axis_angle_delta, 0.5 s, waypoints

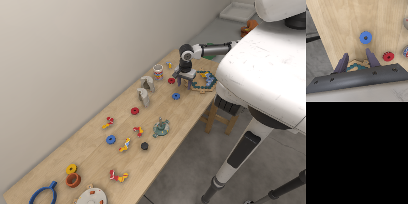R 550 -109 960, -1 1 -100, 97 25 0, 52. Base. Camera 107 476 1662, 52 -40 -75, -68 -72 -9

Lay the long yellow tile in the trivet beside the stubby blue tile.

position: 1.7 20.4 0.3; rotation: 0.00 0.02 -1.00 32.4
